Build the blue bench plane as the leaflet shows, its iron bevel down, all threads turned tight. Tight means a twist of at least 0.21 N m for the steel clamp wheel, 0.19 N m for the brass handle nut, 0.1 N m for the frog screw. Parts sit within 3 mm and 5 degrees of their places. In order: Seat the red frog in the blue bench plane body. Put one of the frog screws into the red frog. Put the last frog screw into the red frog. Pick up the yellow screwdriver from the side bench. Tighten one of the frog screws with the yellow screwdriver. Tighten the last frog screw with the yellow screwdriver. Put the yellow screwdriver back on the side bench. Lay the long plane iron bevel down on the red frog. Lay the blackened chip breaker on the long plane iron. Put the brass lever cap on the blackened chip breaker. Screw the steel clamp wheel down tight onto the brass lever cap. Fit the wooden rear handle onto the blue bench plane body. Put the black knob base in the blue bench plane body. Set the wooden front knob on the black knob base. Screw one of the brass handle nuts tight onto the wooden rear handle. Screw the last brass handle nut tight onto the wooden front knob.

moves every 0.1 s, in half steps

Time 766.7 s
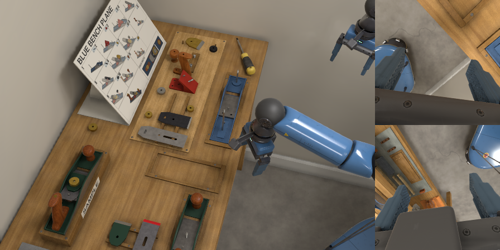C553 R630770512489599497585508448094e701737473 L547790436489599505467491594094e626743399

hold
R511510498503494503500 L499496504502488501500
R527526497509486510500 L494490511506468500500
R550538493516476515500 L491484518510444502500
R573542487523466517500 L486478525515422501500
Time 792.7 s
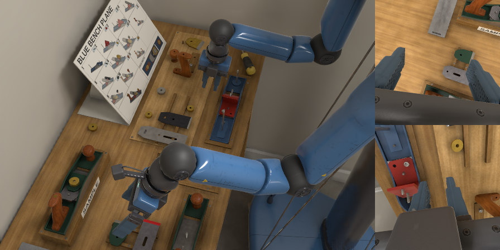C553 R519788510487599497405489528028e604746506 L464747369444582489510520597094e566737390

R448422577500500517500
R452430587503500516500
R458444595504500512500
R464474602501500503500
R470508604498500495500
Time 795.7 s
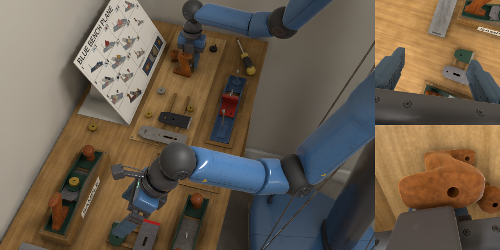C553 R505813554497599488404500527028e575737524 L464747369444582489510520597094e566737390

hold
R500498500500502500497
R500500500
R500500500500500500497
hold
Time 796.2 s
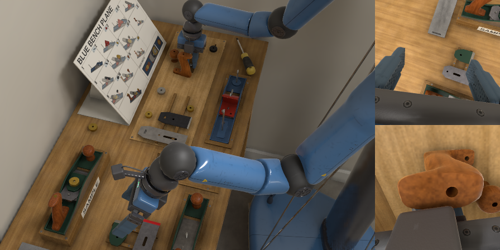C553 R505813554497599488404500528019e575736524 L464747369444582489510520597094e566737390

R500500500500500500497
hold
R502498501501500503497
hold
R500500500500500500497
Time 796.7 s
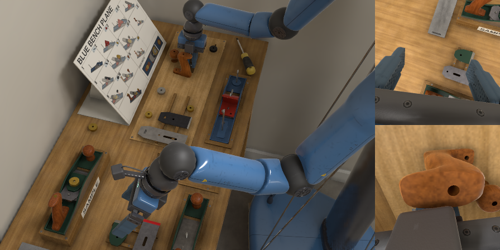C553 R505813554496599488404499528013e576737524 L464747369444582489510520597094e566737390

hold
R500500500500500500497
hold
hold
hold
R500474500
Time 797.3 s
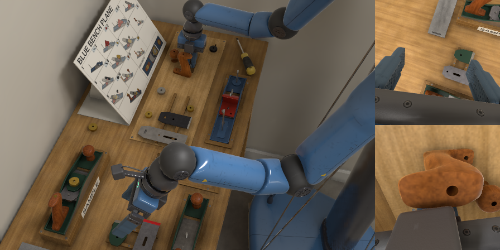C553 R505813554496599488404499528010e576737524 L464747369444582489510520597094e566737390

R500444500
R500414500
R502394494
R504396474502500505500
R507416447504500512500
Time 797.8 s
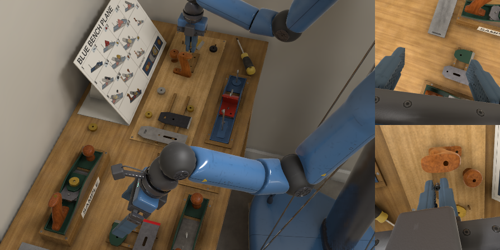C553 R505790552494599489404497528010e579739522 L464747369444582489510521597094e566737390

R516454416505500521500
R525484394507500528500
R538496386504498525500
R548494390499498519500
R557494393495500507500
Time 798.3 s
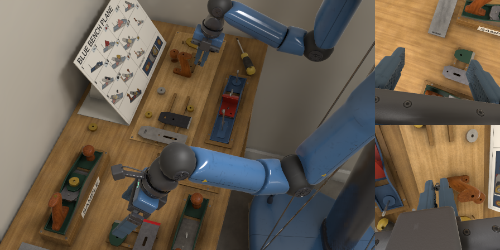C553 R513783525474596493407476527010e603746508 L464747369444582489510520597094e566737390

R566498399491500495500
R578508405492498482500
R584518412493498474500
R581536428495500473500
R567556446496500475500
